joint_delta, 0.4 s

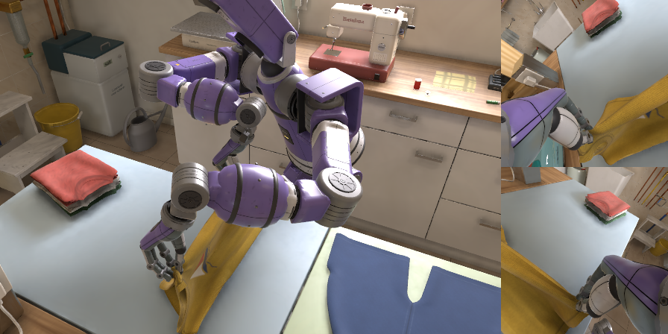R joints 125 -1 -93 129 -97 102 1, 289 87 79, -8 35 -93, 64 -70 -32, 0, tips 15 36 125, 21 48 125, 5 48 126, -13 46 122. L joints 113 57 -69 86 85 -83 -25, 572 317 144, -4 32 -95, -64 72 27, 0, tips 16 -38 125, 22 -52 126, 2 -47 124, -12 -47 122. Torso joints 391. Base. Camera 751 883 850, -43 -66 -61, -84 55 0

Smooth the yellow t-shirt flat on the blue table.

R518527500542474448491500t506540479i497477488m500487493r500500500 L536530498558471447555500t505462480i497526487m502509495r500500500 B500500500
